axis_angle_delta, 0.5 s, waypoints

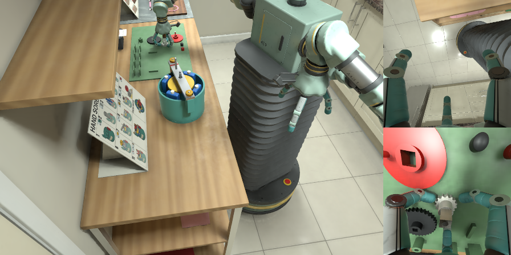R 302 -664 879, 0 0 -100, 67 74 0, 48, tips 0 -32 133, 28 16 133, -27 16 132. L 276 344 1189, 0 0 -100, 1 -100 0, 142, tips 0 82 147, 71 -41 147, -71 -41 147. Base. Camera 823 716 1780, -29 -59 -75, -88 47 -3

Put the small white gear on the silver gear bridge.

right position: 0.0 0.0 0.0; gripper: 2.9; thumb: 0.0 1.0 -0.2; index: -1.0 -0.6 -0.2; middle: 1.0 -0.6 -0.2
left position: 0.0 0.0 0.0; rotation: 0.92 -0.37 0.13 0.1; thumb: 0.0 0.0 0.0; index: 0.0 0.0 0.0; middle: 0.0 0.0 0.0
base: 0.0 0.0 0.0
